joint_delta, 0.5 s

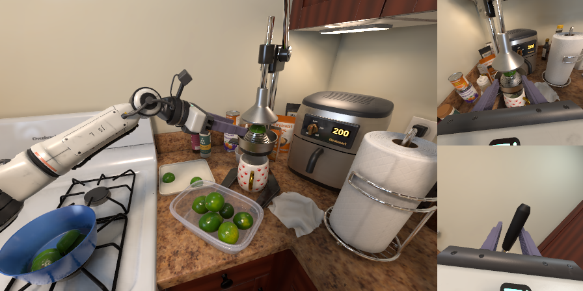R joints 104 25 -44 81 -135 54 -6, 649 -107 1579, 90 39 18, 22 -78 58, 44. L joints 83 24 -65 73 -80 45 -24, 660 -53 1171, 41 -82 -39, -89 -45 0, 64. Torso joints 383. Base. Head 0 29. Camera 161 -1 1379, 88 0 -48, 0 -100 0

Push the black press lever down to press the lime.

R522421549207521329489499 L504459497452499496485500 B500500500
